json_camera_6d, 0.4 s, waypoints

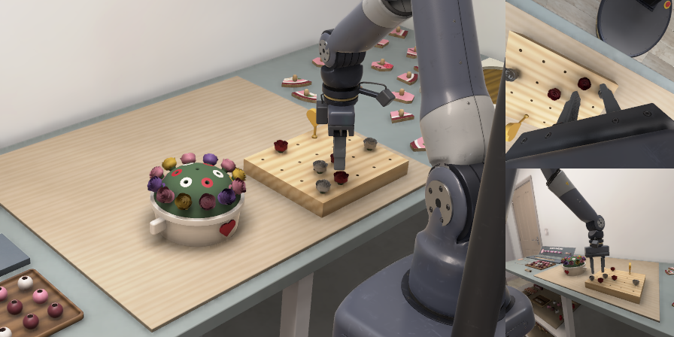R 165 -21 1611, 2 87 49, -6 49 -87, 40. Base. Camera 881, 3 -87 -50
{"arm": {"position": [0.165, -0.021, 1.611], "rotation": [0.998, 0.009, -0.064, -0.060, 0.486, -0.872], "gripper": 0.040}, "base": [0.000, 0.000, 0.000]}

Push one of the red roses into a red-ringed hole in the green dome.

{"arm": {"position": [0.173, 0.011, 1.641], "rotation": [0.995, -0.086, -0.050, 0.000, 0.498, -0.867], "gripper": 0.040}, "base": [0.000, 0.000, 0.000]}
